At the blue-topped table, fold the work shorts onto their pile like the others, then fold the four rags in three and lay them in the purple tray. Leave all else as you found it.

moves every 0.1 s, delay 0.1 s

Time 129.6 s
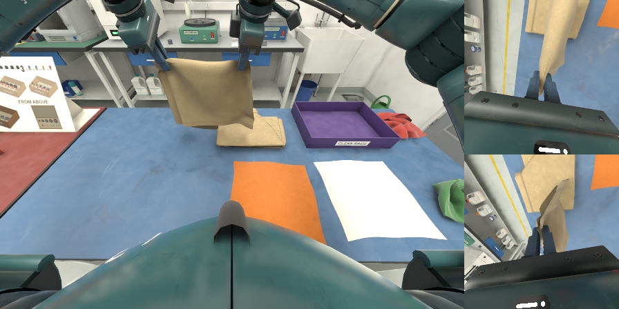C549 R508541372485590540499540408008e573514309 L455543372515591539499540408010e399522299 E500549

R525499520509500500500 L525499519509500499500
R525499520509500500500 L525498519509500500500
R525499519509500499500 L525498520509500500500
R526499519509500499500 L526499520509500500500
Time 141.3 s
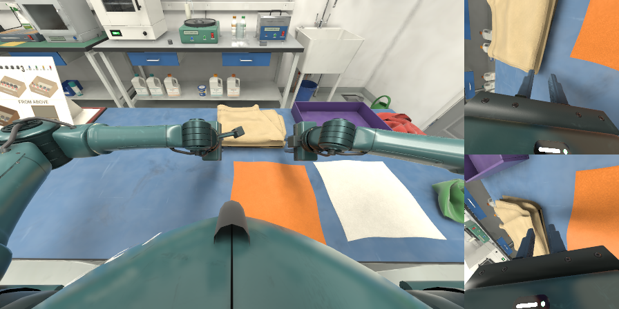C549 R551598349486578561500561421032e622546279 L488600349515578561500561421029e407554304 E500549

R513488481485500500500 L487489481484500500500
R513488482485501500500 L487488481485501501500
R513489482485501500500 L487488482485501500500
R510492486488500500500 L489491486488500500500
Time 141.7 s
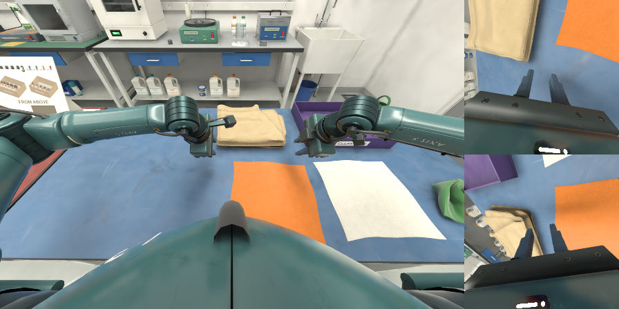C549 R556593341486590542499542409033e625541276 L483595341515590541499542409032e402549302 E500549

R505496493494500500500 L495496493
R502499498498500500500
L500501500
hold
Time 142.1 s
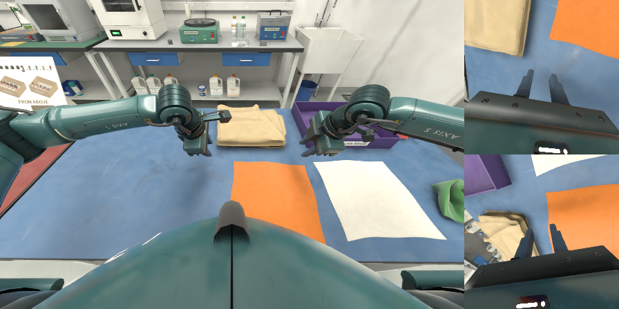C549 R558592338485593534500534406033e626539274 L481593338515593534499535406032e400547301 E500549

B499499500
B494494500
B488486500
B483478499
B478473498
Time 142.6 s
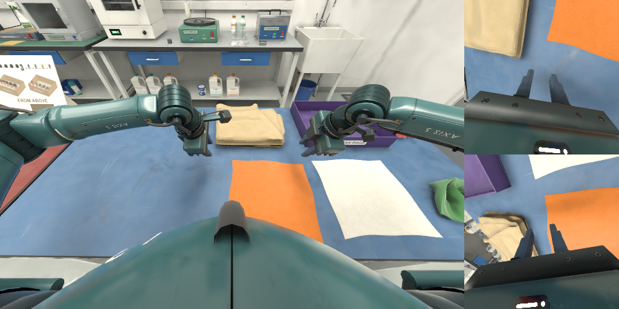C549 R558592338486593534500534406033e626539274 L481593338515593534500535406032e400547300 E500549

B475469498
B473467499
B472466499
B473467499
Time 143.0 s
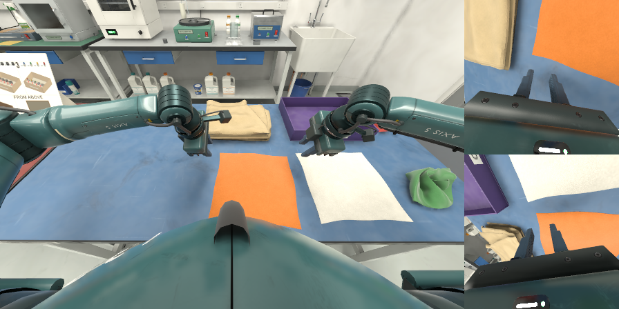C549 R558592338486593534500535406033e626539274 L481593338515593534499535406032e400547301 E500549

B476471499
L500500500499500500500 B480476499
B485482499
B491488499
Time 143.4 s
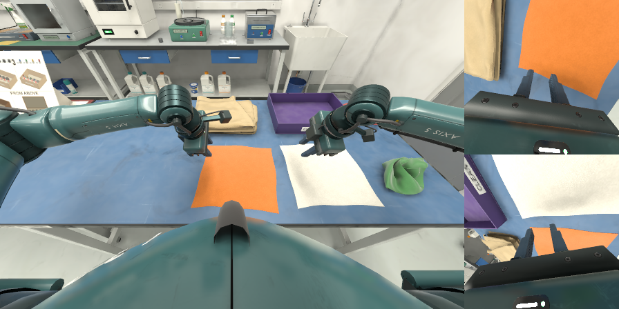C549 R558592338485593534500535406033e626539274 L481593338515593534499534406032e400547301 E500549

hold
R499500501
hold
hold
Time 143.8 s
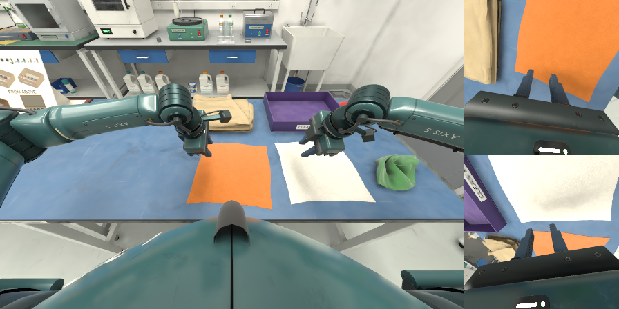C549 R558592338485593534500535406033e626539274 L481593338515593534499534406032e400547301 E500549

hold
E497499
E479498
E449495
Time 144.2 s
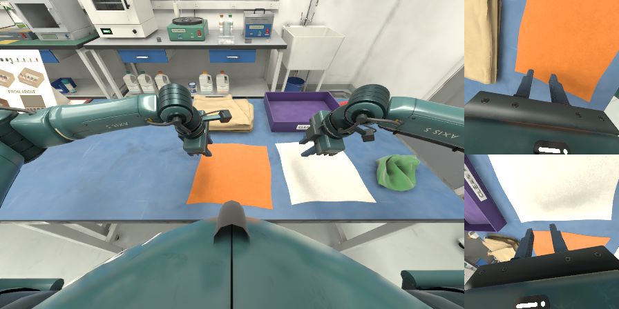C549 R558592338485593534500535406033e626539274 L481593338515593534500534406032e400547301 E500549

E416493
E395491
E393491
E412493
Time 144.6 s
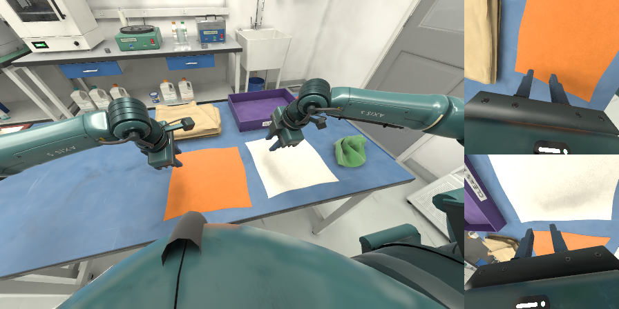C547 R526592350476593529526535410033e609540308 L452594328505593537526534410032e385547269 E484547

E445495
hold
hold
hold
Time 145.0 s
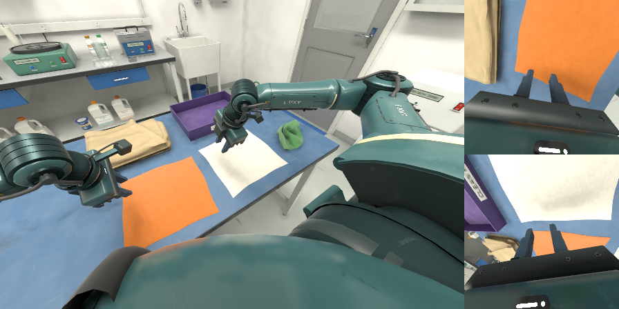C546 R489593352469593520552535422033e581540336 L425594309494593536552534421032e379548233 E466546

hold
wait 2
E503501
E521504
E551509
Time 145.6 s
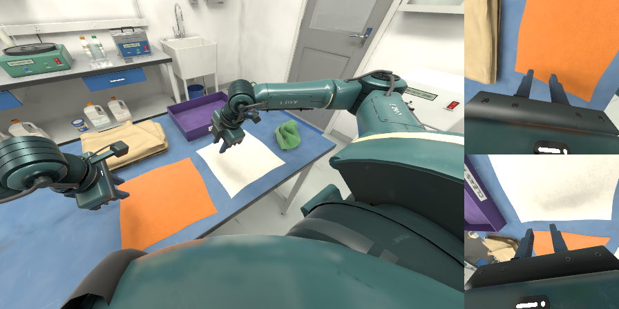C546 R489593352469593520552535422033e581540336 L425594309494593536552534422032e379548233 E466546

E584514
E605518
E607518
E588515
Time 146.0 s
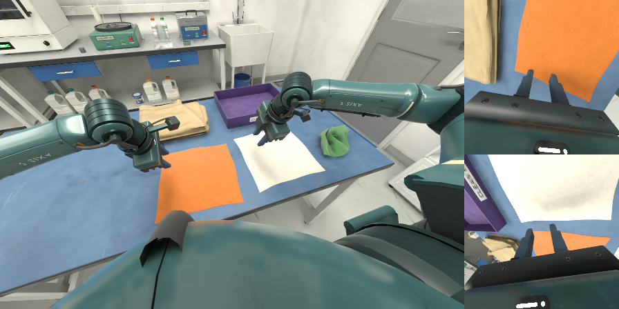C549 R530592349477593530523535409033e611539304 L455593330506593536523534409032e386547274 E486549

E555509
hold
hold
hold
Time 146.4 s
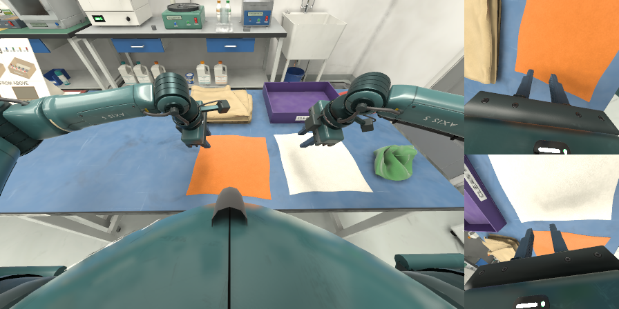C552 R557591339485593534500535406033e626539276 L480592339515593534500534406032e400546301 E500551

hold
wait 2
R488505487496501499500 L495505489496501501500
R475511474492502499500 L491511477492501502500
R469513468490502499500 L488514472491501502500
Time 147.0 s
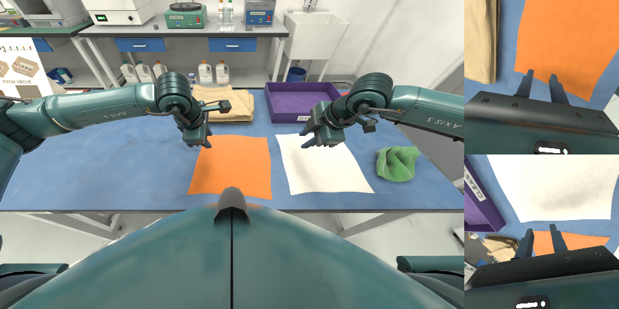C552 R556592337486594532499533405033e625539276 L480593337515594532499532405032e399546301 E500552

R470513468490502499500 L488513473491501502500
R470513469490502498500 L488513473491501503500
R470513469491502498500 L489513473490502503500
R470513469491502499500 L489513473490502502500
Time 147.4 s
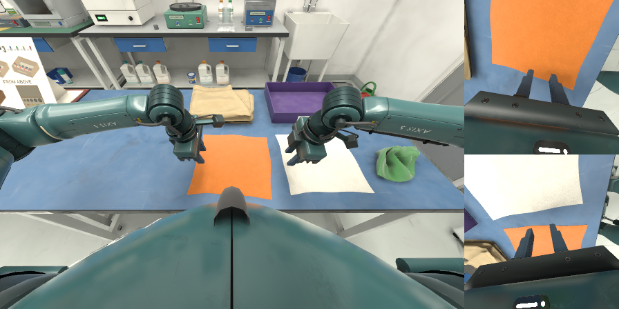C552 R543597324489598519497519402033e619541285 L475599325512597519497519402032e396548298 E500552

R470513468490501499500e477504524 L489513473490501502500
R470513468490501499500 L488513472491501503500
R472512471491502499500 L489512474491501502500
R483508481494501499500 L493508484494501501500
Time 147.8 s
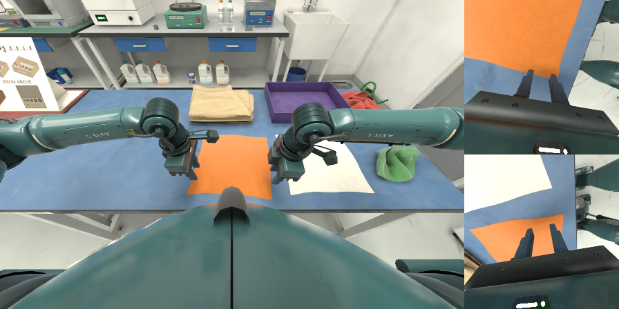C552 R531603310491599506495505400033e609543295 L471604313509599505494505400032e392550295 E500552

hold
hold
hold
hold
